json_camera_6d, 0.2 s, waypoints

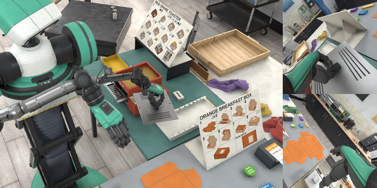R -95 130 1032, -4 73 68, 82 42 -39, 96, tips 15 -12 123, 21 106 124, 4 106 125, -13 107 122, -28 104 102. L 74 50 1610, -4 73 68, -97 13 -20, 12, tips 15 -34 124, 25 -61 125, 6 -61 125, -10 -43 56, -22 -42 51. Base. Camera 1320, 4 -73 -68
{"right": {"position": [-0.095, 0.130, 1.032], "rotation": [0.572, -0.540, 0.618, 0.819, 0.416, -0.395], "gripper": 0.096, "thumb": [0.015, -0.012, 0.123], "index": [0.021, 0.106, 0.124], "middle": [0.004, 0.106, 0.125], "ring": [-0.013, 0.107, 0.122], "little": [-0.028, 0.104, 0.102]}, "left": {"position": [0.074, 0.050, 1.610], "rotation": [0.234, 0.666, -0.709, -0.971, 0.129, -0.199], "gripper": 0.012, "thumb": [0.015, -0.034, 0.124], "index": [0.025, -0.061, 0.125], "middle": [0.006, -0.061, 0.125], "ring": [-0.010, -0.043, 0.056], "little": [-0.022, -0.042, 0.051]}, "base": [0.000, 0.000, 0.000]}

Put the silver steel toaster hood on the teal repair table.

{"right": {"position": [-0.095, 0.130, 1.031], "rotation": [0.572, -0.540, 0.617, 0.819, 0.416, -0.395], "gripper": 0.096, "thumb": [0.015, -0.012, 0.123], "index": [0.021, 0.106, 0.124], "middle": [0.004, 0.106, 0.125], "ring": [-0.013, 0.107, 0.122], "little": [-0.028, 0.104, 0.102]}, "left": {"position": [0.027, 0.171, 1.631], "rotation": [0.490, 0.606, -0.627, -0.870, 0.300, -0.391], "gripper": 0.000, "thumb": [0.019, -0.061, 0.113], "index": [0.022, -0.046, 0.120], "middle": [0.005, -0.047, 0.118], "ring": [-0.011, -0.043, 0.055], "little": [-0.021, -0.041, 0.051]}, "base": [0.000, 0.000, 0.000]}
